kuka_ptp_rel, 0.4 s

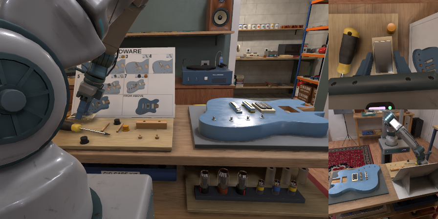R joints 29 54 53 104 -22 36 -69, 555 195 905, -4 44 -90, 100 9 0, 45. Torso joints 546. Camera -96 -152 1134, 95 7 -31, 7 -100 -2

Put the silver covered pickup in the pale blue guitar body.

PTP_REL {A1 1.31, A2 -7.40, A3 1.97, A4 0.74, A5 3.40, A6 3.31, A7 4.00}
GRIP(40.6)
